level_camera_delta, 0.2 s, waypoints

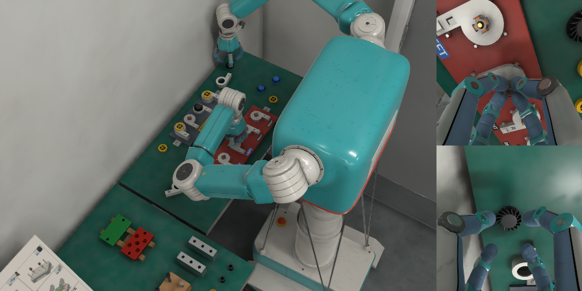R -48 1572 1455, 0 100 1, 14 1 -99, 43, tips 0 -28 123, 28 0 123, 0 28 123, -28 0 123. L -35 1571 1085, 0 100 0, -98 0 18, 10, tips 0 11 123, 11 0 122, 0 -12 123, -13 0 122. Base. Camera 2415, -5 83 56, 100 6 0

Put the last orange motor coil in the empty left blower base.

R500500500500500500501t500499500i501500500m500500500r500500500 L500506500500500500490t500493496i491500495m500510495r507500497 B500500500
